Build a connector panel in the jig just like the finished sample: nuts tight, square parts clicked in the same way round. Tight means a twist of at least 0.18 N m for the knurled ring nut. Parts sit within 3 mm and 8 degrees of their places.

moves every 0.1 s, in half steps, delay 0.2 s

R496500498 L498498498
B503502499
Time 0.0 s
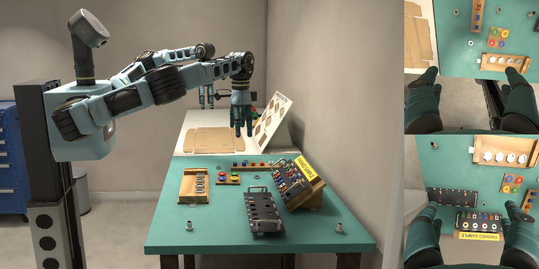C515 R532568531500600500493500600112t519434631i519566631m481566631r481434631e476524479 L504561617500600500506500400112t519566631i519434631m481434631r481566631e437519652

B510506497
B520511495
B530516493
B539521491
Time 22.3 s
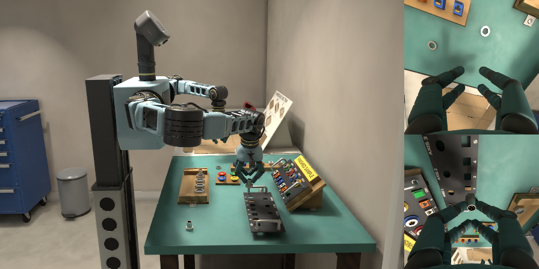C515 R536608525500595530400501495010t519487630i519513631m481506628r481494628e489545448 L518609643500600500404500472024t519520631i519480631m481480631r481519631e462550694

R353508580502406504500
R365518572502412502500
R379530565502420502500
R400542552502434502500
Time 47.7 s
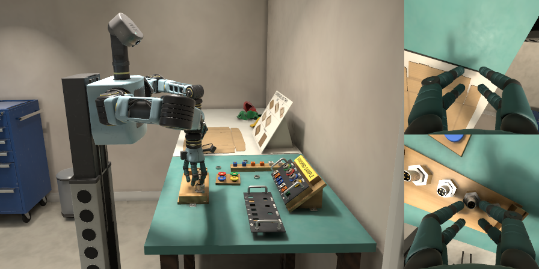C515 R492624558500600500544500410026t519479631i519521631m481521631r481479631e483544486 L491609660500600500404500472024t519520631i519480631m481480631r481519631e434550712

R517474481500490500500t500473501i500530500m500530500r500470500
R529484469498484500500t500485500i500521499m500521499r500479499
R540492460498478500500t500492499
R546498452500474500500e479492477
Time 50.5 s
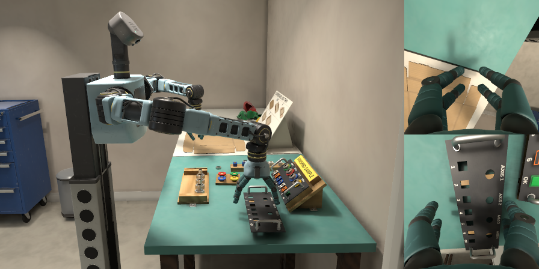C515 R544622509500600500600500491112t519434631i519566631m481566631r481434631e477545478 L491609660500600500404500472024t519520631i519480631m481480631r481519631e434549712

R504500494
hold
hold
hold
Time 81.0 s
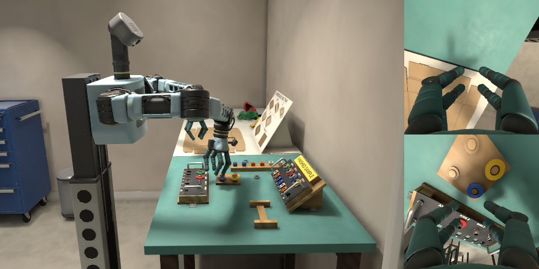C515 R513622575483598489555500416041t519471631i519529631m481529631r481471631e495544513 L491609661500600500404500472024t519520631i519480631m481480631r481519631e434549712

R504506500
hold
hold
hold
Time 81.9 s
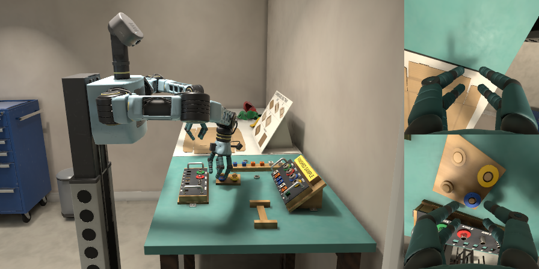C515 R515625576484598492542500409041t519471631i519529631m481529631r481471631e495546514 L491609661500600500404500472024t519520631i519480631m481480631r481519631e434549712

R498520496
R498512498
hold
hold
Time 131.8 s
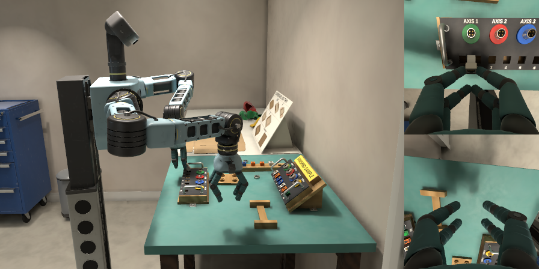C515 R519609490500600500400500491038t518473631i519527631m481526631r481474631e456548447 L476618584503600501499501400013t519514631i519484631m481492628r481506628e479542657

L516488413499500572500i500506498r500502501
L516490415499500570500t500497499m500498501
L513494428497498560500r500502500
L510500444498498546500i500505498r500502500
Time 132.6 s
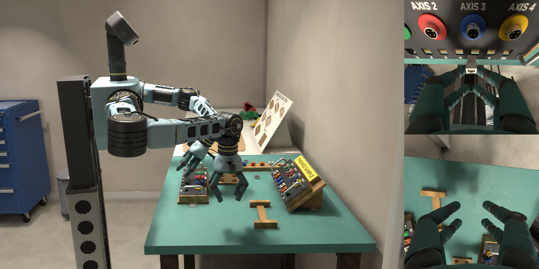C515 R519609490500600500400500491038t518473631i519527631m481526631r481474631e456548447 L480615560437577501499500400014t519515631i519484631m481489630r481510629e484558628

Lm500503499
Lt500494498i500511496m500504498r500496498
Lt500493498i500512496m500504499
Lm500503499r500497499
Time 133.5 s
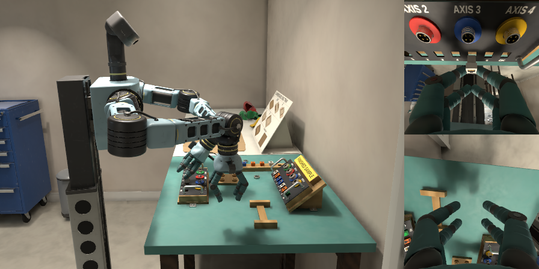C515 R519609490500600500400500491038t518473631i519527631m481526631r481474631e456548447 L480616559435576501499500400013t519514631i519485631m481493628r481507628e484559626

hold
hold
L496500502498500494500m500499500
L494502502499500486500t500496499i500506498m500498501r500501501
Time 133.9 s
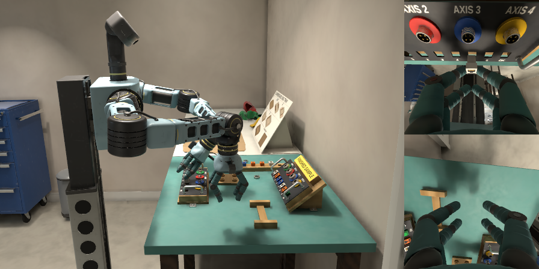C515 R519609490500600500400500491038t518473631i519527631m481526631r481474631e456548447 L480616559435576501499500400014t519515631i519485631m481491629r481508629e484559626

L492504502499502478500t500497499r500502501
L490504502499502474500i500505498m500498501
L492504500499502476500t500498499i500504498m500498500r500502500
L494504500499502482500m500497500r500502500
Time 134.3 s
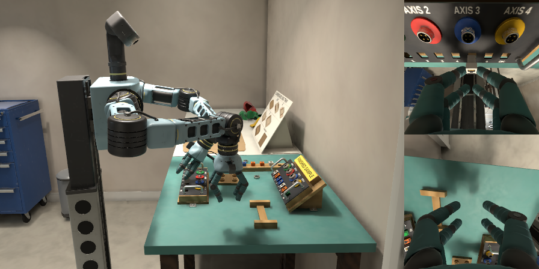C515 R519609490500600500400500491038t518473631i519527631m481526631r481474631e456548447 L480617559442581501498500400014t519515631i519484631m481490630r481510630e484558628

L496504500
L496506502500500494500t500495499i500507498m500502499r500498499
Lt500492497i500512496m500508497r500493497
L494502502t500491496i500514494m500510496r500490496
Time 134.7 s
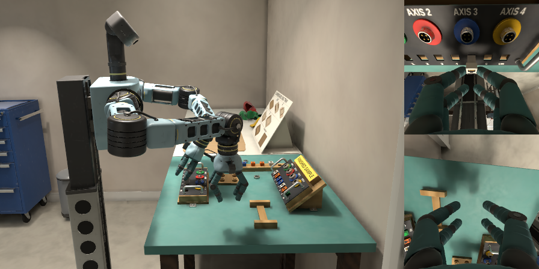C515 R519609490500600500400500491038t518473631i519527631m481526631r481474631e456548447 L480618558450586501497500400015t519515631i519484631m481487630r481511630e484556630

L494502502500500502500t500492497i500514495m500507497r500493497
L496502502500500504500t500493498i500512496m500503499r500497499
L500502502500500510500t500494498i500511496m500501500r500499500
L502502502499500512500
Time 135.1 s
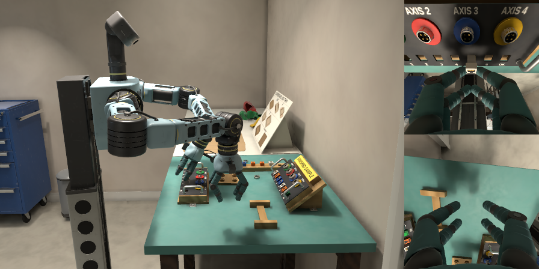C515 R519609490500600500400500491038t518473631i519527631m481526631r481474631e456548447 L479619559450587501497500400013t519514631i519485631m481493628r481506628e484556630

L504504500499500516500t500494498i500509497m500501500r500499500
L506504502501500514500t500495498m500499500r500501500
L504504500501500514500i500508497
L504502502502500510500t500496499i500507498m500498501r500502501
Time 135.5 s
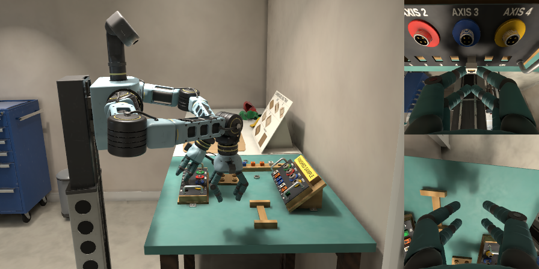C515 R519609490500600500400500491038t518473631i519527631m481526631r481474631e456548447 L480619558444583501498500400013t519514631i519485631m481492628r481507628e484558629

L502502502500500506500
L500500502t500495498i500509497m500501500r500499500
hold
Li500508498m500501500r500500499
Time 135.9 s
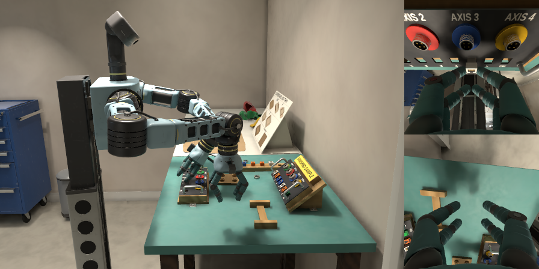C515 R519609490500600500400500491038t518473631i519527631m481526631r481474631e456548447 L481620558439579502497500400014t519515631i519485631m481491629r481508629e484560626

Lt500496499i500507497m500499500r500501500
hold
L498500502t500495499i500509497m500500499r500499500
L498504502i500509497
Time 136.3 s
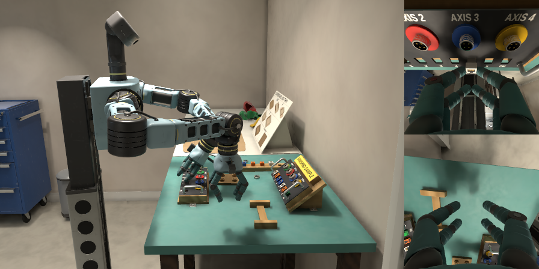C515 R519609490500600500400500491038t518473631i519527631m481526631r481474631e456548447 L481620558439579502498500400014t519515631i519485631m481491629r481508628e484560626

L498508502m500501500
L498510502i500508497
L498508502t500495498m500500501r500501500
L498506502t500496499i500507498m500499501r500502501
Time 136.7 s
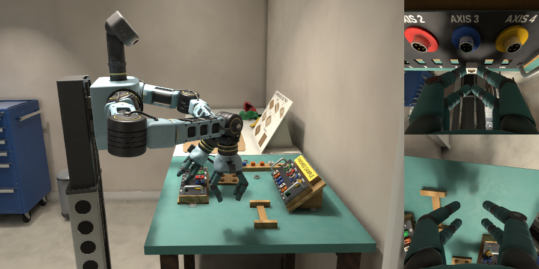C515 R519609490500600500400500491038t518473631i519527631m481526631r481474631e456548447 L481621558439579502498500400014t519515631i519485631m481491628r481507628e484560626

Li500506498m500498501r500503501
Lt500497499i500505498m500497501
Lr500503501
Lt500498499i500504499m500497501
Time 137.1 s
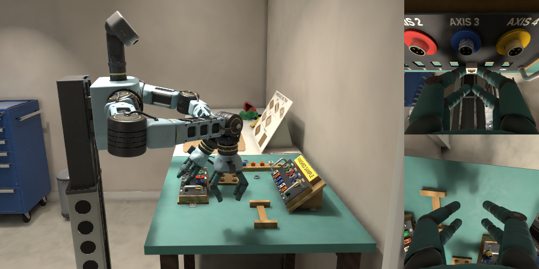C515 R519609490500600500400500491038t518473631i519527631m481526631r481474631e456548447 L481622558439579502498500400014t519515631i519485631m481491629r481509629e483561626

Li500503499m500499500
Lt500499500i500501500r500499500
Lt500501500i500499500r500500499
Lt500503500i500497500m500498500r500502500
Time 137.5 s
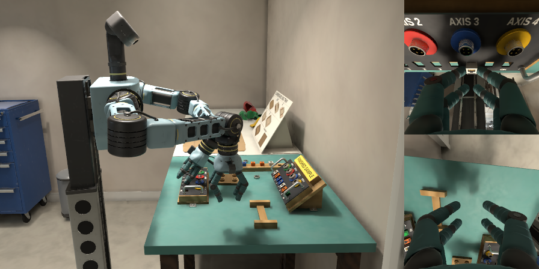C515 R519609490500600500400500491038t518473631i519527631m481526631r481474631e456548447 L481622558439579502498500400015t518515631i519484631m481488630r481511630e483561626

Lt500505500i500495500m500495500r500505500
Lt500507500i500493500m500491501r500509501
Lt500505500i500496500m500492501r500509501
Lm500494501r500507501
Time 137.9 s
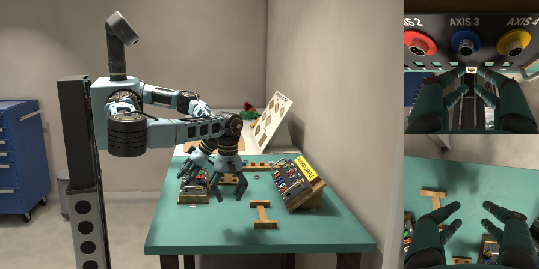C515 R519609490500600500400500491038t518473631i519527631m481526631r481474631e456548447 L481622558439579502498500400022t519519631i519481631m481486630r481513630e483561626

Lm500496501
Lr500503501
hold
hold
hold
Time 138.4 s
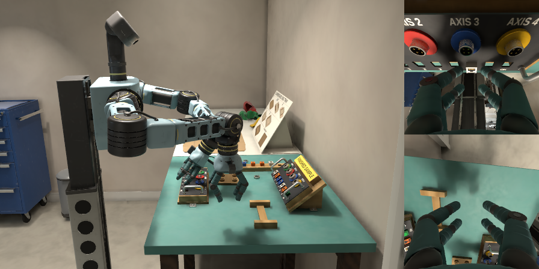C515 R519609490500600500400500491038t518473631i519527631m481526631r481474631e456548447 L481622558439579502498500400029t519523631i519478631m481478631r481522631e483561626

hold
L498490502
L496482506500500496500
L495480516499500482500
L493484528499500470500
L493492534498500464500
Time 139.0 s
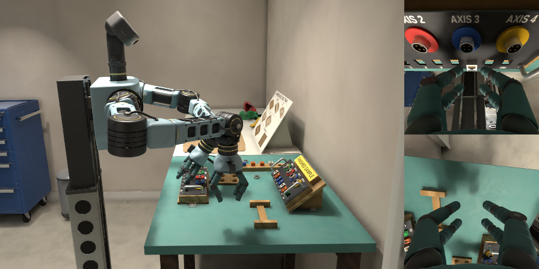C515 R519609490500600500400500491038t518473631i519527631m481526631r481474631e456548447 L481620559440580502498500400029t519523631i519478631m481478631r481522631e484560626

L493502532497500466500
L493510522499500476500
L496514512
L498514504
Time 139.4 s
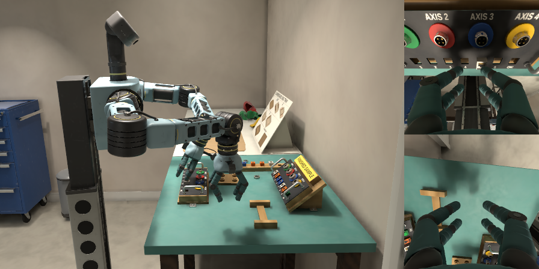C515 R519609490500600500400500491038t518473631i519527631m481526631r481474631e456548447 L480620564457590501498500400029t519523631i519478631m481478631r481522631e484555635

L498516504t500499500
hold
Lt501499500
hold
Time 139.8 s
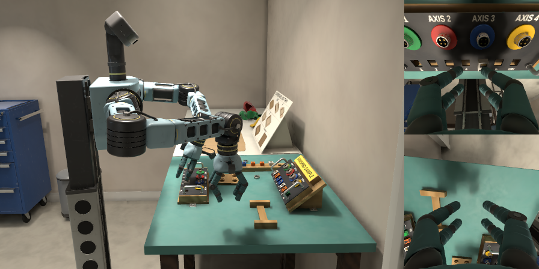C515 R519609490500600500400500491038t518473631i519527631m481526631r481474631e456548447 L480621564460592500498499400029t518523631i519478631m481478631r481522631e484554637

hold
L502504506t502501501i500498500m500498500r500502500
L512494510504500498500
L531482521504500494500m500498500
L555472532503500488500t502500501
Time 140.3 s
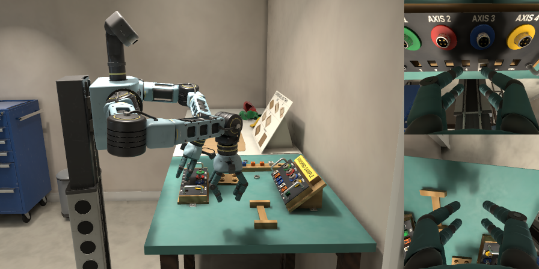C515 R519609490500600500400500491038t518473631i519527631m481526631r481474631e456548447 L480621564460592500497498400030t518523630i519477631m481478631r481523631e484554637

L584466546501500480500t500500501e499460524
L606470556499500472500t499500500
L625482565499500466500
L637492572500498464500
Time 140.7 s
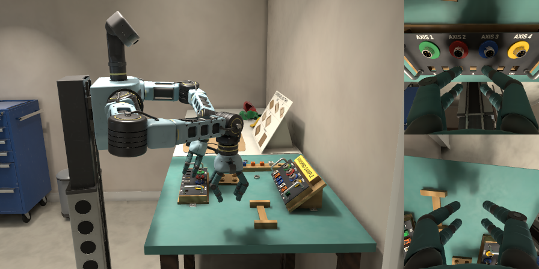C515 R519609490500600500400500491038t518473631i519527631m481526631r481474631e456549447 L488617568466594501497500400033t520525632i519476631m481476631r481524631e484550640

L643498574500498462500
L647500578500500462500
L647500578500500460500
L647500578500500460500
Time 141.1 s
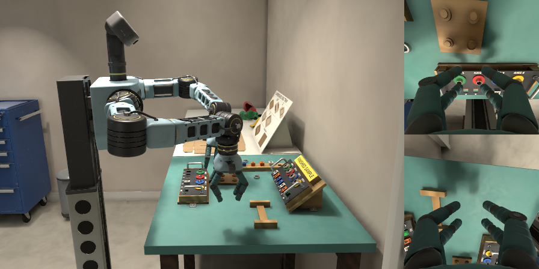C515 R519609490500600500400500491038t518473631i519527631m481526631r481474631e456548447 L510615579484599500498500400032t519524631i519476631m481476631r481524631e483546645

L647498576500500460500
L647496576500500460500
L647496576500498460500
L645496576500498458500
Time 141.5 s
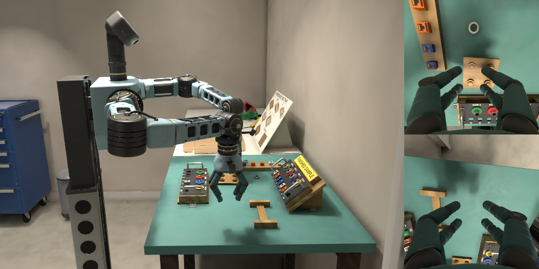C515 R519609490500600500400500491038t518473631i519527631m481526631r481474631e456548447 L535616591504600499498499400032t519524631i519476631m481476631r481524631e482545648

L637502574500498460500
L627508569502500462500
L608518561501500468500
L588524550501500472500
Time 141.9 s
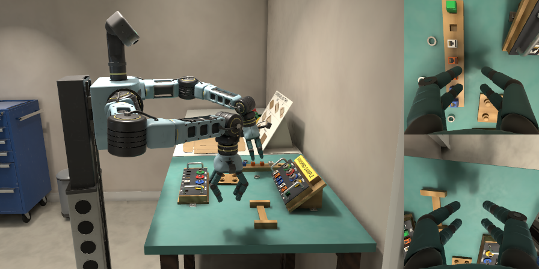C515 R519609490500600500400500491038t518473631i519527631m481526631r481474631e456548447 L559615603525597499499499400032t519524631i519476631m481476631r481524631e483548646

L563524535501500480500
L539520522501500486500
L520514511
L506508506500500494500
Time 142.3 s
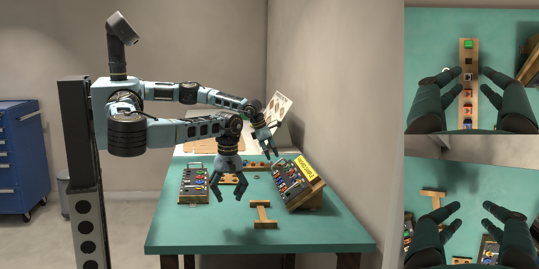C515 R519609490500600500400500491038t518473631i519527631m481526631r481474631e456548447 L576618612539592500499500400032t519524631i519476631m481476631r481524631e484553640

L500504502
hold
hold
hold
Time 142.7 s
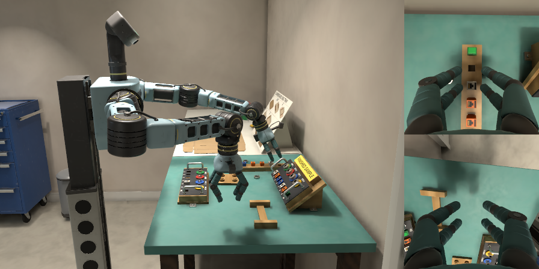C515 R519609490500600500400500491038t518473631i519527631m481526631r481474631e456549447 L579620613542591500499500400032t519524631i519476631m481476631r481524631e484555638

hold
hold
L494498500
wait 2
L496498502
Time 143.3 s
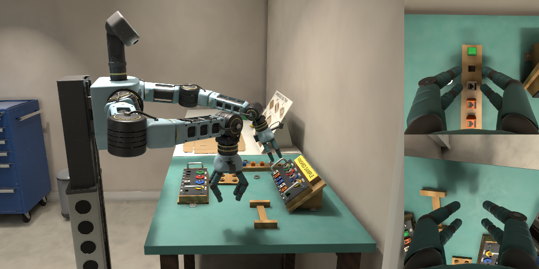C515 R519609490500600500400500491038t518473631i519527631m481526631r481474631e456548447 L579620613542591500499500400032t519524631i519476631m481476631r481524631e484555638

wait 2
L496504502
L496512502500498500500
L496522502
L496528502
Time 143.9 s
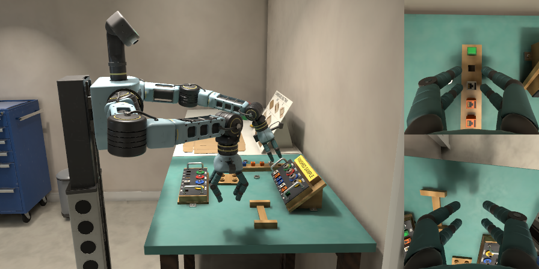C515 R519609490500600500400500491038t518473631i519527631m481526631r481474631e456548447 L579620613542591500499500400032t519524631i519476631m481476631r481524631e484555638

L496526504
L494520504t500494500i500506500m500505500r500494500
hold
Lt500494500m500505500
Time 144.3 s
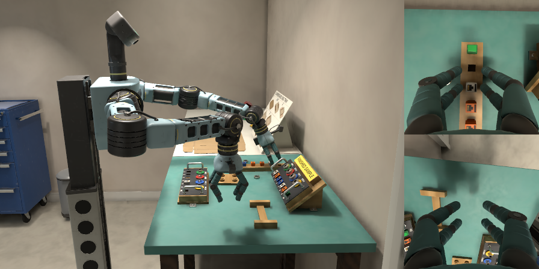C515 R519609490500600500400500491038t518473631i519527631m481526631r481474631e456548447 L578625613542591500499500400032t519524631i519476631m481476631r481524631e484557637

Lt500495500i500505500m500505500r500495500
Lt500496498i500506498m500506498r500494498
Lt500491496i500514495m500514495r500486495
Lt500499500i500501500m500503500r500498500
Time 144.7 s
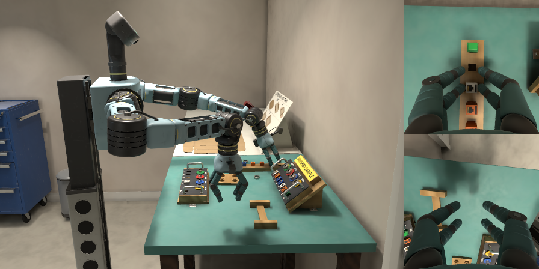C515 R519609490500600500400500491038t518473631i519527631m481526631r481474631e456548447 L578626614542591500500500400020t519518631i519482631m481481631r481518631e484558637

L496494502r500498500
L496486502t500504502m500503500
L496474502
L496460500m500504499r500496499
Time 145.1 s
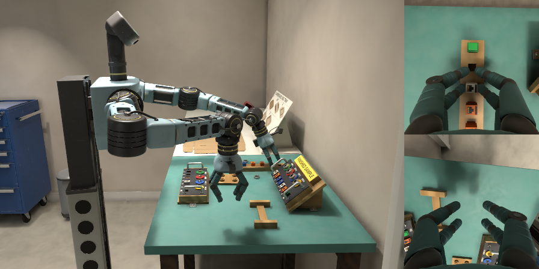C515 R519609490500600500400500491038t518473631i519527631m481526631r481474631e456548447 L578626613542591500500500400010t519514630i519487630m481482631r481518631e484558637

L486446497500504500500m500504499
L472434493500512500500m500505499r500495499
L446426488500524500500
L421426481498538500500r500495499
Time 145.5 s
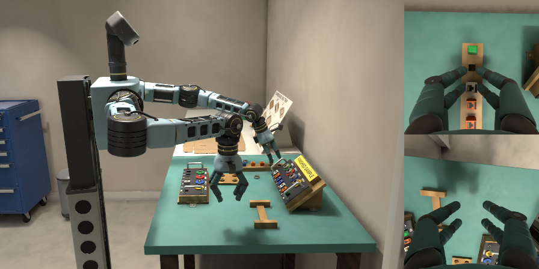C515 R519609490500600500400500491038t518473631i519527631m481526631r481474631e456548447 L578621613542591500499500400015t519516631i519485631m481482632r481518632e484555639

L389434471498552502500m500506499r500494499e461442608
L365448464498564502500m500506498e454452606
L348466460500574502500r500494498e446470602
L336482457500578504500r500493498e446486588
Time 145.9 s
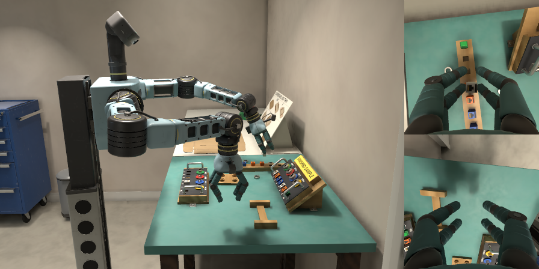C515 R519609490500600500400500491038t518473631i519527631m481526631r481474631e456548447 L568609610543590493482501402015t519516631i519485631m481483632r481517632e480546655

L332492455500582504500m500507498e445498580
L330498455500582504500r500493497e449502566
L328500455500582504500e452504558
L328502457500582504500m500507497r500492497e458506546
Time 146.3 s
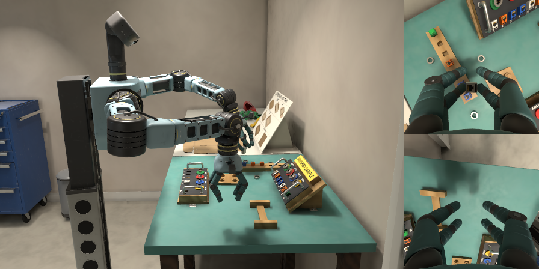C515 R519609490500600500400500491038t518473631i519527631m481526631r481474631e456549447 L543605603536590477443501418015t519516631i519485631m481483632r481517632e471541670

L330504457500582504500m500508497e464506537
L336508459500580504500e473508527
L347520464500574504500r500492497e481512519
L363532468498566504500m500509497
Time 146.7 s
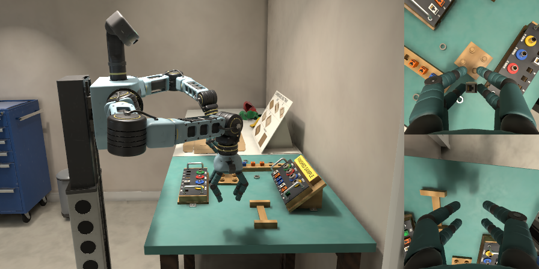C515 R519609490500600500400500491038t518473631i519527631m481526631r481474631e456548447 L515605595522591464413502451015t519516631i519485631m481483632r481517631e463542679

L387544473498554502500r500491497
L409550478498544502500
L435546485500530502500
L456538492500520502500m500510497
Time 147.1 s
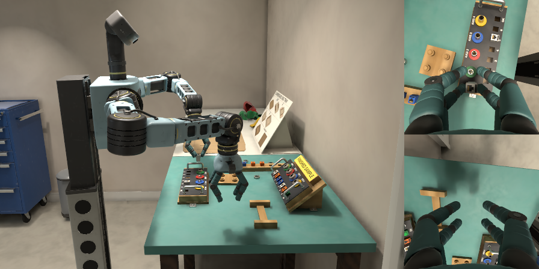C515 R519609490500600500400500491038t518473631i519527631m481526631r481474631e456548447 L493609589507591459401501486015t519516631i519485631m481483631r481517631e461544682

L476528497r500490497
L488520499m500510496
L494512500
hold
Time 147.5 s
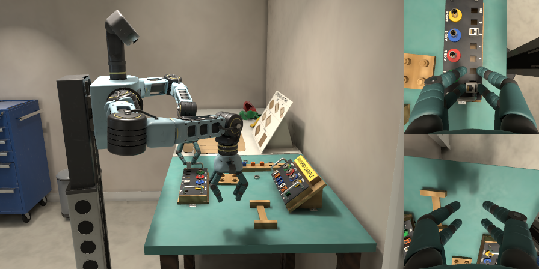C515 R519609490500600500400500491038t518473631i519527631m481526631r481474631e456548447 L484616587500591458400500500015t519516631i519485631m481483631r481517631e461548681

L498504502m500510496r500489496
Lm500511496
L498500502
Lr500488496
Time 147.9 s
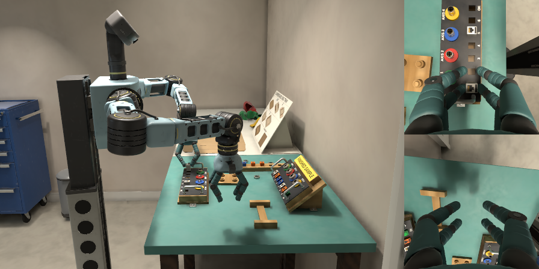C515 R519609490500600500400500491038t518473631i519527631m481526631r481474631e456548447 L484618587500591458400500501015t519516631i519485631m481483631r481517631e462549681

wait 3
Lm500512496r500487495
L500500502
hold
Lr500487495
hold
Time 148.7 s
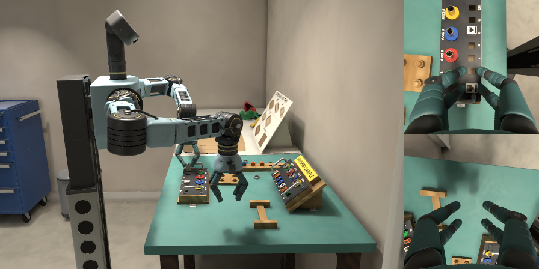C515 R519609490500600500400500491038t518473631i519527631m481526631r481474631e456548447 L484618587500591458400500501015t519516631i519485631m481483631r481517631e462549681

Lm500513496r500486495
hold
hold
L498502502
